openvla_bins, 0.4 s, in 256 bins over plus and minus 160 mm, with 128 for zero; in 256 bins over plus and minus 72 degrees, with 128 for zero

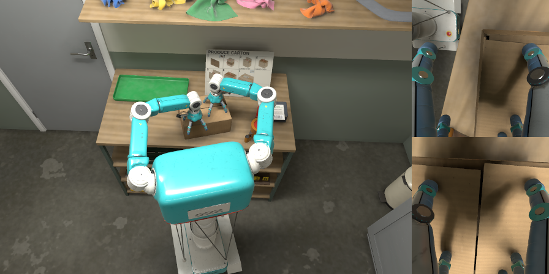R 53 -181 1888, -2 52 85, -48 74 -46, 126, tips 0 -72 123, 74 0 122, 0 73 123, -70 0 124. L -61 -76 1821, 0 53 85, -88 -41 26, 126, tips 0 72 124, 73 0 123, 0 -72 124, -72 0 124. Base. Camera 1642, 0 -54 -84

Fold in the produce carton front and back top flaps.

127 119 114 128 128 128 217 128 137 128 119 128 128 128 117 128 132 128 126 131 120 99 128 128 128 255 128 129 128 128 128 128 128 128 128 128 128 128 128 128 128
